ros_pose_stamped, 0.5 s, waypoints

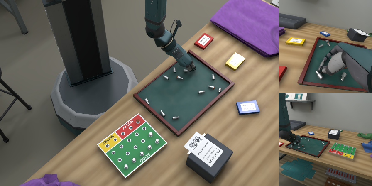R 459 364 23, -4 50 -87, 100 9 0, 13, tips 15 27 124, 15 66 126, 6 44 73. Camera 1164 -145 1133, -50 19 -84, 38 93 -1
pose: {position: {x: 0.4588, y: 0.3638, z: 0.0231}, orientation: {x: -0.651, y: -0.713, z: -0.176, w: 0.191}}
gripper: {position: 0.0133}
thumb: {thumb_x: 0.0149, thumb_y: 0.0266, thumb_z: 0.1244}
index: {index_x: 0.0151, index_y: 0.0663, index_z: 0.1258}
middle: {middle_x: 0.0063, middle_y: 0.0437, middle_z: 0.0727}

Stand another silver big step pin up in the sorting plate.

pose: {position: {x: 0.4586, y: 0.3619, z: 0.0215}, orientation: {x: -0.677, y: -0.652, z: -0.247, w: 0.237}}
gripper: {position: 0.0115}
thumb: {thumb_x: 0.0148, thumb_y: 0.0276, thumb_z: 0.1243}
index: {index_x: 0.0151, index_y: 0.0651, index_z: 0.1256}
middle: {middle_x: 0.0063, middle_y: 0.0436, middle_z: 0.0730}
